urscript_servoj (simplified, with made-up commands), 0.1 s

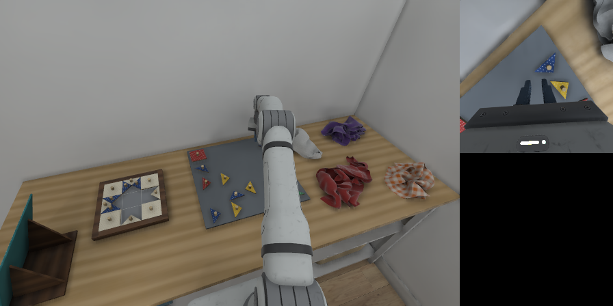R joints 20 69 47 -2 57 14, 776 -263 870, 10 -7 -99, -55 -84 0, 22. Torso joints 541. Base. Camera 3 126 1577, 70 -21 -68, -29 -96 0
servoj([0.3431, 1.2013, 0.8248, -0.0389, 0.9951, 0.2530])
rq_move(205)
set_torso([0.541])
set_base([0.000, 0.000, 0.0000])

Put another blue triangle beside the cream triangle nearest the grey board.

servoj([0.3757, 1.2869, 0.6756, -0.0586, 1.0483, 0.3440])
